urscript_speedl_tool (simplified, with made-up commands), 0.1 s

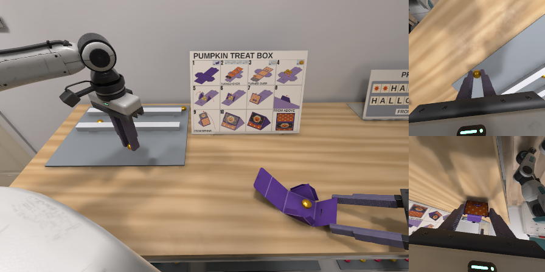R 328 457 211, -71 58 40, -49 0 -87, 75. L -216 394 390, -1 100 0, -87 -1 49, 23. Base. Head 31 43. Camera 501, 0 68 73, 100 0 0

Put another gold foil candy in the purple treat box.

right: speedl(in_tool([0.000, 0.000, 0.000, 0.00, 0.00, 0.00]), a=5)
right: rq_move(115)
left: speedl(in_tool([-0.059, -0.229, 0.003, 0.00, 0.00, 0.00]), a=5)
left: rq_move(216)
set_base([0.000, 0.000, 0.00])
set_head([0.00, 0.00])
